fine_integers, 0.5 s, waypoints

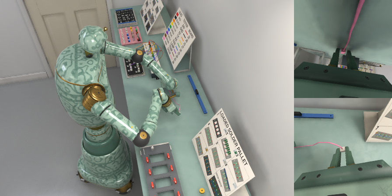R 527 -196 126, 54 -4 -84, 20 -97 17, 15. L 545 182 16, 1 74 -67, -100 2 0, 22. Base. Camera 212 -1266 1448, 8 68 -73, 98 -17 -5
52690,-19559,12552,28900,3600,8490,1498,54505,18227,1610,-17133,17385,7530,2198,0,0,0

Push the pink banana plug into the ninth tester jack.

52681,-19542,12571,28898,3600,8495,0,54550,18219,1557,-17133,17382,7508,0,1,-13,1
